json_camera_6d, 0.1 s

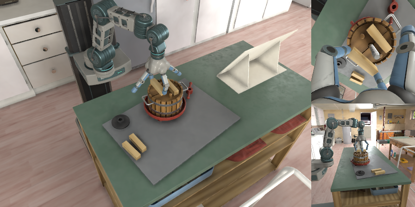R 10 -93 1165, 1 70 71, 50 61 -61, 98, tips 0 -57 157, 122 0 140, 0 60 158, -126 0 137. Base. Camera 1832, -1 -70 -71
{"arm": {"position": [0.010, -0.093, 1.165], "rotation": [0.864, -0.363, 0.349, 0.504, 0.613, -0.609], "gripper": 0.098, "thumb": [0.000, -0.057, 0.157], "index": [0.122, 0.000, 0.140], "middle": [0.000, 0.060, 0.158], "ring": [-0.126, 0.000, 0.137]}, "base": [0.000, 0.000, 0.000]}

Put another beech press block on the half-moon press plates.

{"arm": {"position": [0.013, -0.095, 1.174], "rotation": [0.862, -0.367, 0.348, 0.506, 0.614, -0.605], "gripper": 0.084, "thumb": [0.000, -0.047, 0.156], "index": [0.121, 0.000, 0.140], "middle": [0.000, 0.042, 0.156], "ring": [-0.125, 0.000, 0.137]}, "base": [0.000, 0.000, 0.000]}
